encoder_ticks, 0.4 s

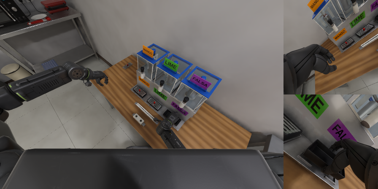R joints -16 10 -25 95 -60 -69 89, 376 -233 42, 22 -31 -92, 68 -63 37, 55, tips 13 4 104, 20 72 105, 5 72 105, -9 35 48, -18 35 43. L joints 65 65 -80 103 78 -43 -3, 523 249 268, 0 0 -100, -76 64 0, 13, tips 13 -27 104, 20 -52 105, 5 -52 105, -8 -34 55, -18 -32 50. Torso joints 832. Base. Head 0 57. Camera 122 1 763, 54 0 -84, 0 -100 0
1871,2159,1758,3128,1367,1259,3060,55,13,4,104,20,72,105,5,72,105,-9,35,48,-18,35,43,2784,2783,1141,3217,2938,1556,2018,13,13,-27,104,20,-52,105,5,-52,105,-8,-34,55,-18,-32,50,832,0,0,2048,2049,2699

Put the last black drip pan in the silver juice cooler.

1881,2152,1757,3096,1363,1271,3080,41,13,17,104,20,67,105,5,65,104,-8,35,48,-18,34,43,2784,2783,1141,3217,2938,1557,2018,12,13,-27,105,20,-51,105,5,-51,105,-9,-34,55,-18,-32,50,832,0,0,2048,2049,2699
